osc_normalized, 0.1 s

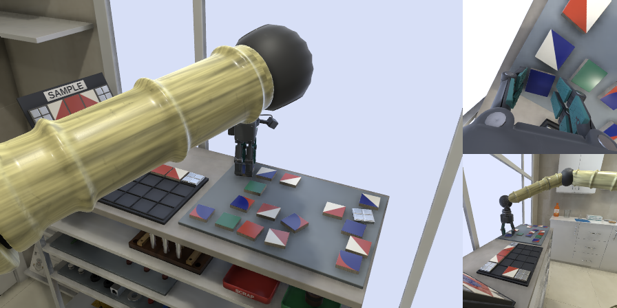R 883 -491 39, 0 0 -100, -100 1 0, 58. Camera -93 -598 630, 86 13 -50, 15 -99 1

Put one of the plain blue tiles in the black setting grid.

[0.002, -0.001, -0.016, 0.000, 0.000, 0.000, -0.03]
